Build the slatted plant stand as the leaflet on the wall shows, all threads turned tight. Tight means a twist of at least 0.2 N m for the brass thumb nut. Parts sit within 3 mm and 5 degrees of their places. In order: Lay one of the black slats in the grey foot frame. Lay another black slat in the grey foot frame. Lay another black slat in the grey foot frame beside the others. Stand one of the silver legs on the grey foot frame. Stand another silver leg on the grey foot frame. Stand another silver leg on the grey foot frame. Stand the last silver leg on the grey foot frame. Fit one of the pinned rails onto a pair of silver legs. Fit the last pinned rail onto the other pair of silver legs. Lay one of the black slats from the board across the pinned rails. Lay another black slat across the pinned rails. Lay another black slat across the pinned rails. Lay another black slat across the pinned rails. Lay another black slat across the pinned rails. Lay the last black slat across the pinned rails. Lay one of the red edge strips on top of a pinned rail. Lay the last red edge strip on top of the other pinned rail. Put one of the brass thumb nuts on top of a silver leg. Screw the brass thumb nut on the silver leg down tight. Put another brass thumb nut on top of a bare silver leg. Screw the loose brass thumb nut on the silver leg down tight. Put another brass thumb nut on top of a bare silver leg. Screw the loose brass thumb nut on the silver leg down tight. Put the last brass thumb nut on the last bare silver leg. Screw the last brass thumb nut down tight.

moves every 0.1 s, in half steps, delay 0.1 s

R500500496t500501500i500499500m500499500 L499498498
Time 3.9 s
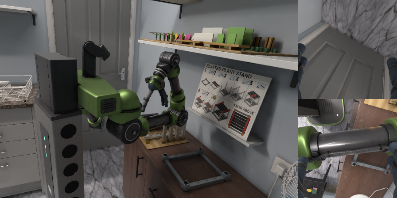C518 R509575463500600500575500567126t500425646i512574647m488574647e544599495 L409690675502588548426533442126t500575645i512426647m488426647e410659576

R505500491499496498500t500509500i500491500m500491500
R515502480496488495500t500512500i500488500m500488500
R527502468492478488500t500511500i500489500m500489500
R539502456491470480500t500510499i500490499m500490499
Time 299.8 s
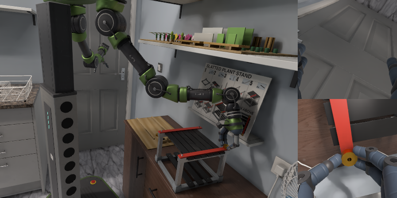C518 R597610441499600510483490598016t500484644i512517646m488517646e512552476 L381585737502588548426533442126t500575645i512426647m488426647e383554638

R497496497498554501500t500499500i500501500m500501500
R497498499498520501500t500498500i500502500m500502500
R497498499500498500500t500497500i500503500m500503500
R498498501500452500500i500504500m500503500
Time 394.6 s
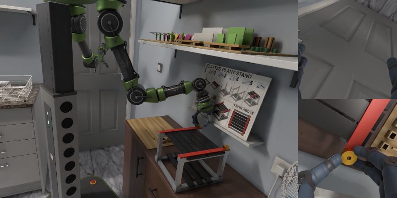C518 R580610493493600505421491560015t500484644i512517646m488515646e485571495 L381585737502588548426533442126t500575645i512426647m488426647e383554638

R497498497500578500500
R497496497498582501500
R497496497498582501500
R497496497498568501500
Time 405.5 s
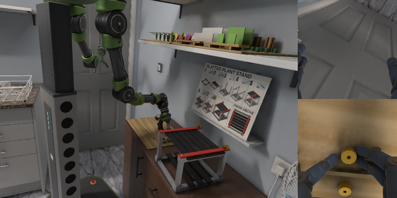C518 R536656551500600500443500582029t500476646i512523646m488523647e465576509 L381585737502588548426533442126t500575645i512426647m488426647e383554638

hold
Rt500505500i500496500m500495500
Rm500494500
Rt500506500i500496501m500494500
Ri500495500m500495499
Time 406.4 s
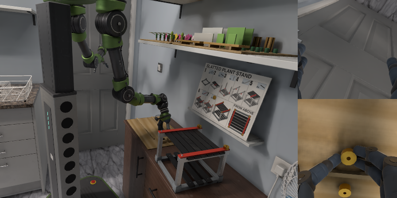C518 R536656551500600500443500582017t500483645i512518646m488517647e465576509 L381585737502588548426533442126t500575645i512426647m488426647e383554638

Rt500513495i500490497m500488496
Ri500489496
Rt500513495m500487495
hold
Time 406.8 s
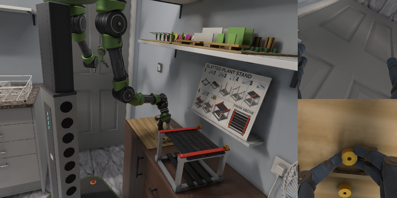C518 R536656551500600500443500582016t500484644i512518646m488517647e465576509 L381585737502588548426533442126t500575645i512426647m488426647e383554638

hold
R501484497
R502468495
R503452477
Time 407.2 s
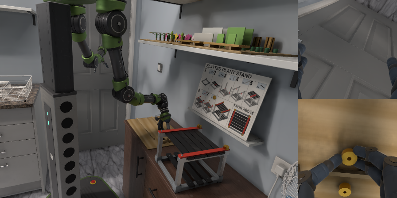C518 R536655551500600500442500582016t500484644i512518646m488517647e465576509 L381585737502588548426533442126t500575645i512426647m488426647e383554638

R505444454
R511432427
R513420408
R514414397
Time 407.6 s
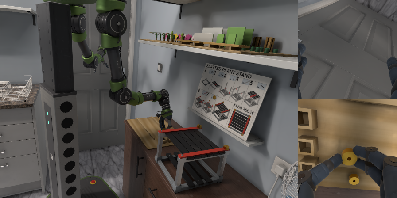C518 R538645543500600500443500582016t500484644i512518646m488517647e462577504 L381585737502588548426533442126t500575645i512426647m488426647e383554638

R513412393
R513414393
R512414391499498498500
R511416389
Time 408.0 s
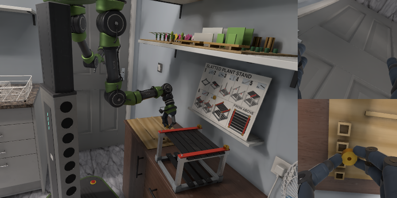C518 R540628523500600501442499582016t500484644i512518646m488517647e454578496 L381585737502588548426533442126t500575645i512426647m488426647e383554638

R508416388
R508418387499500498500
R504422384
R503428382499498498500
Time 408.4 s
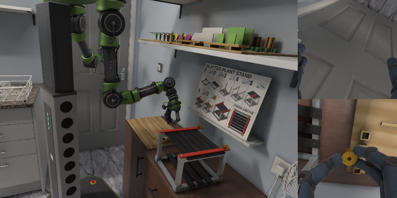C518 R541616506501600501442500581016t500484644i512518646m488517647e451578494 L381585737502588548426533442126t500575645i512426647m488426647e383554638

R503434378
R504446373497498497500
R504458369
R504474364497498499500
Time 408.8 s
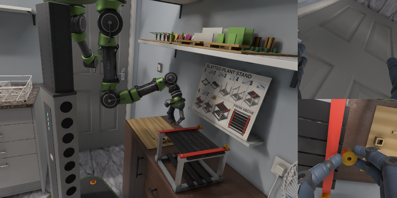C518 R542605486502600501441501581016t500484644i512518646m488517647e450578493 L381585737502588548426533442126t500575645i512426647m488426647e383554638

R505486361498498501500
R507494361
R507498361
R506500359498498501500
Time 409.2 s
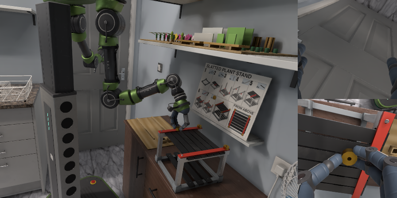C518 R543602462502600500440501580016t500484644i512518646m488517646e452578493 L381585737502588548426533442126t500575645i512426647m488426647e383554638

R506500359
R504500360499498503500
R504500364
R504502379
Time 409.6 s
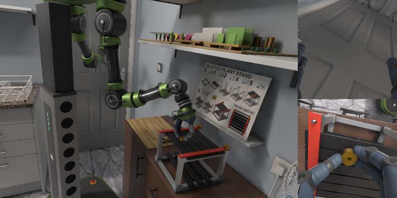C518 R544602438500600500439500579016t500484644i512518646m488517646e460578488 L381585737502588548426533442126t500575645i512426647m488426647e383554638

R502504403
R500506438500500500500
R499508470
hold
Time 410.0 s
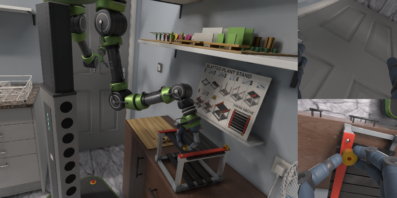C518 R545603423500600501439499579016t500484644i512518646m488517646e466576481 L381585737502588548426533442126t500575645i512426647m488426647e383554638

R499504498
hold
hold
hold
hold
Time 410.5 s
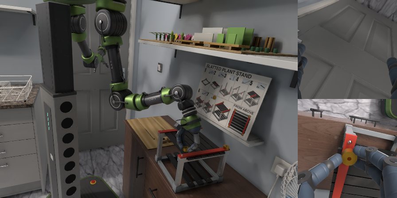C518 R545604422500600500439500579016t500484644i512518646m488517646e466576481 L381585737502588548426533442126t500575645i512426647m488426647e383554638

hold
R497498499
R496500500
hold
R497500499
hold
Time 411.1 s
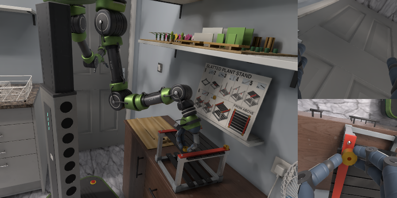C518 R544604423500600500439500579016t500484644i512518646m488517646e466576482 L381585737502588548426533442126t500575645i512426647m488426647e383554638

hold
R492506493503500501500
R483514488503500503500
R481518487505500502500
R483520488503500503500t500512496i500488496m500486495
R490520492
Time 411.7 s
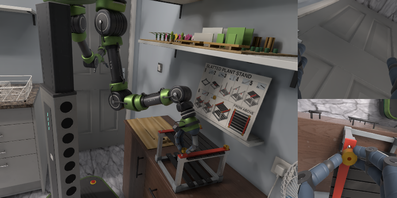C518 R542606421499600502439497579016t500484644i512518646m488517646e465576481 L381585737502588548426533442126t500575645i512426647m488426647e383554638

R494518496
hold
R499504498i500490496m500488495
Rt500512496i500491497m500489496
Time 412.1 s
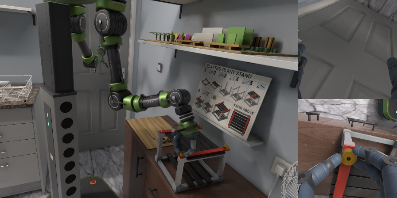C518 R541609421498600503439496579016t500483645i512517646m488516646e465576482 L381585737502588548426533442126t500575645i512426647m488426647e383554638

Rt500511496
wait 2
R497500497502548499500
R497500497502598499500
R497500497500636500500t500510496i500492497m500490496
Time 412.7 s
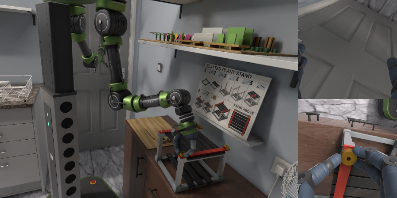C518 R541609421498600503444496583016t500483645i512517646m488516646e465576482 L381585737502588548426533442126t500575645i512426647m488426647e383554638

R497500497498648501500
R497500497498650501500
R497500497498642501500t500508498i500494498m500492497
R497500497499600503500t500503499i500498499m500497499
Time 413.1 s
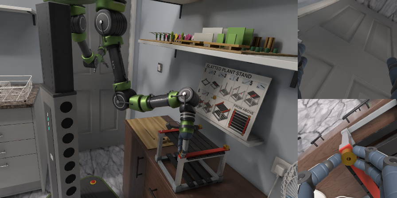C518 R541609421502600504523496597016t500483645i512517646m488516646e472574479 L381585737502588548426533442126t500575645i512426647m488426647e383554638

R498500496501554502500t500499500i500501500m500501500
R499500498t500498500i500502500m500502500
Rt500497500i500503500m500503500
Rt500496500i500504500m500504500
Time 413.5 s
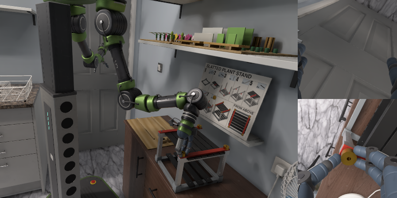C518 R541609421502600503563497578020t500482645i512519646m488518647e478572476 L381585737502588548426533442126t500575645i512426647m488426647e383554638

Rt500495500i500505500m500505500
Ri500503500
Rt500497500
Ri500501500
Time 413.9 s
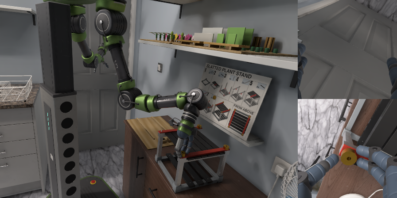C518 R541609421502600503563496578029t500477645i512523646m488523647e478572476 L381585737502588548426533442126t500575645i512426647m488426647e383554638

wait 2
R500500500502492499500
R500500500505450498500
R499500498509404496500
R499500498507370497500
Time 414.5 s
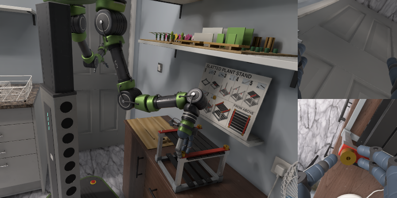C518 R541609421502600504556495582032t500475645i512524646m488524647e477572476 L381585737502588548426533442126t500575645i512426647m488426647e383554638

R499500498504356498500t500503500i500496500m500496500
R501498497501352497500t500504500m500495500
R501498497499360498500t500504500i500496500m500495500
R501498497498400496500t500504500i500496500m500496500
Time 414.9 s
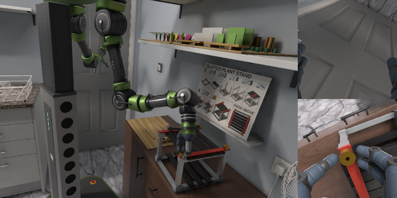C518 R541609421497600509469491595026t500478645i512521646m488520647e468575480 L381585737502588548426533442126t500575645i512426647m488426647e383554638

R500500496499454498500t500503499i500498499m500498499
R498500496500530500500t500510497i500492498m500492498
R497500497500592500500t500501500i500499500m500498500
R495500498500630500500t500507498i500495499m500494498
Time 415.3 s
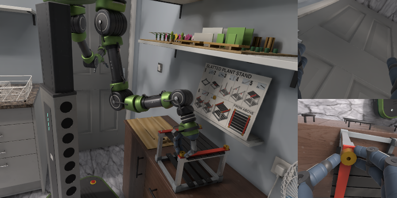C518 R541609421495600507446491583020t500481645i512518646m488518646e467576480 L381585737502588548426533442126t500575645i512426647m488426647e383554638

R495500498498644501500t500510497i500492498m500491497
R497500497498648501500t500511496i500492497
R497498497498640501500t500508497i500494498m500493498
R498498496498600501500t500502499i500498499m500498499
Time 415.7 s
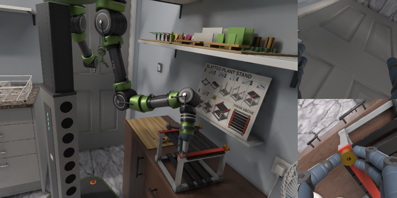C518 R541610421502600509522491597017t500483644i512517646m488517646e473574478 L381585737502588548426533442126t500575645i512426647m488426647e383554638

R499498498499554503500t500499500i500501500m500501500
R499498498501520502500t500497500i500503500m500503500
R499500498500498500500t500496500i500504500m500504500
R499500498502452499500t500496500i500504500m500504500
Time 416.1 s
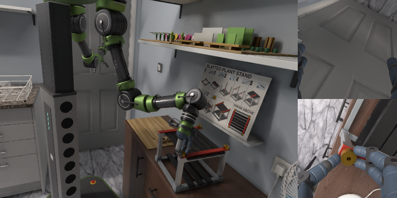C518 R541609421505600506562492578022t500480645i512519646m488519646e478572475 L381585737502588548426533442126t500575645i512426647m488426647e383554638

R501500497502404499500
R501500497500370500500m500503500
R502500499499356498500t500502501i500497501m500496501
R500498500499352498500t500503501
